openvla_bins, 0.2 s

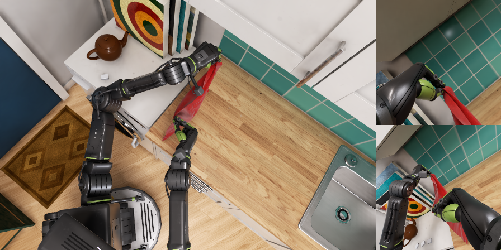R -41 -15 878, -53 -69 50, 85 -40 35, 0, tips 13 45 124, 24 49 125, 3 45 125, -10 43 56, -22 42 51. L 116 -260 961, 43 -16 89, -66 62 43, 0, tips 13 -37 125, 25 -46 124, 7 -49 126, -10 -43 56, -22 -42 51. Camera 2083, 10 -29 -95

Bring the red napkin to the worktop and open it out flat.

139 141 145 118 133 129 2 128 128 128 128 128 128 128 128 128 128 128 128 128 128 128 141 142 146 127 129 132 0 128 128 128 128 128 128 128 128 128 128 128 128 128 128 128
